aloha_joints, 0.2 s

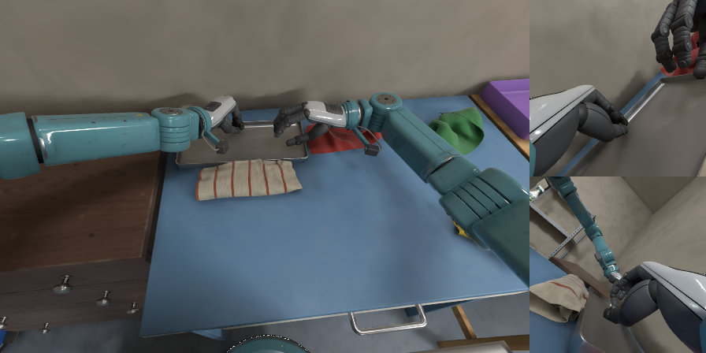R joints 60 24 -41 51 132 -76 -92, 584 -96 846, 1 76 -65, 7 65 76, 30, tips 15 25 124, 22 69 126, 4 69 126. L joints 92 23 -109 79 11 -23 97, 668 13 810, 29 -34 -90, -84 37 -41, 0, tips 14 -39 124, 21 -48 125, 4 -49 125. Torso joints 218. Base. Head -6 54. Camera 179 -7 1261, 58 -6 -81, -10 -99 0
[1.604, 0.398, -1.899, 1.381, 0.185, -0.400, 1.684, 0.00, 0.014, -0.039, 0.124, 0.021, -0.048, 0.125, 0.004, -0.049, 0.125, 1.041, 0.427, -0.716, 0.884, 2.306, -1.318, -1.608, 0.31, 0.015, 0.025, 0.124, 0.022, 0.069, 0.126, 0.004, 0.069, 0.126, 0.218, 0.000, 0.000, 0.000, -0.100, 0.948]

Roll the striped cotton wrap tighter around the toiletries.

[1.634, 0.405, -1.931, 1.395, 0.225, -0.384, 1.670, 0.00, 0.014, -0.042, 0.123, 0.021, -0.050, 0.125, 0.004, -0.049, 0.125, 1.032, 0.446, -0.721, 0.926, 2.296, -1.310, -1.586, 0.31, 0.015, 0.025, 0.125, 0.022, 0.070, 0.126, 0.004, 0.069, 0.126, 0.218, 0.000, 0.000, 0.000, -0.100, 0.948]
